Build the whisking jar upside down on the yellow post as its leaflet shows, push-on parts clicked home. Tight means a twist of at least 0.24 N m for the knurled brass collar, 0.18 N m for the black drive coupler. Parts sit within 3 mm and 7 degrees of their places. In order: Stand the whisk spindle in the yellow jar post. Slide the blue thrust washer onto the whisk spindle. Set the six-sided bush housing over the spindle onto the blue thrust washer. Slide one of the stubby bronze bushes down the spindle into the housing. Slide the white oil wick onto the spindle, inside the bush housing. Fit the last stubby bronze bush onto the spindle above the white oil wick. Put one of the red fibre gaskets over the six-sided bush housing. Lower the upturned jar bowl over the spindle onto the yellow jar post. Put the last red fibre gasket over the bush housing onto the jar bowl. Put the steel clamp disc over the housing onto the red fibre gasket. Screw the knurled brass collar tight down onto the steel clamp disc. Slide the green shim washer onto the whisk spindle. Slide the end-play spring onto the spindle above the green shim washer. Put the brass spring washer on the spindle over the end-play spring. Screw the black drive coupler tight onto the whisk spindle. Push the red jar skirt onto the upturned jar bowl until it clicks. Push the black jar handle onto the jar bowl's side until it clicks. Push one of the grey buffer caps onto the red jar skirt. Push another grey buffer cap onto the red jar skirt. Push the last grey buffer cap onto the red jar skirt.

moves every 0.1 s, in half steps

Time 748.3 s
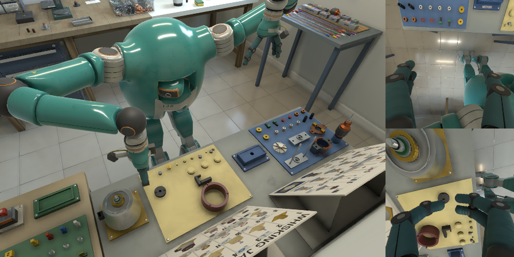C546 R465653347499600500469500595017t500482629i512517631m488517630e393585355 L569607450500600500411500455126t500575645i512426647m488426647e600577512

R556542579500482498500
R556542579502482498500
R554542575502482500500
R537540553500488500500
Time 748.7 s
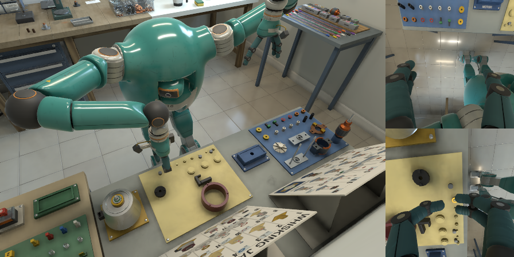C546 R478662363500600500457500590017t500482629i512517631m488517630e407590349 L569607450500600500411500455126t500575645i512426647m488426647e600577512

R521538529500494500500
R508522512
R502508504
hold
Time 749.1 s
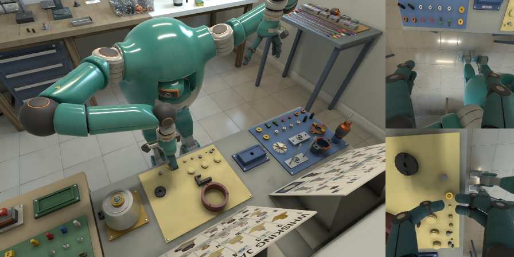C546 R480667367499600500454500589017t500482629i512517631m488517630e411593348 L569607450500600500411500455126t500575645i512426647m488426647e600577512

hold
hold
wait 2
R502514496500498498500e500500500
R502528492
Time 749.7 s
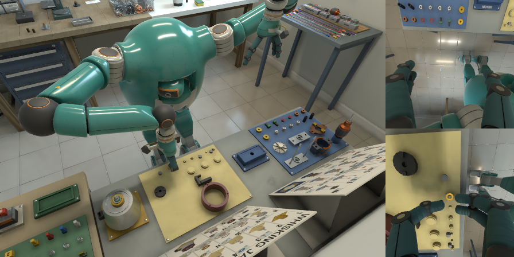C546 R481668367500600500454500589017t500482629i512517631m488517630e411593348 L569607450500600500411500455126t500575645i512426647m488426647e600577512

R502532494
R500528498
R500518500
hold
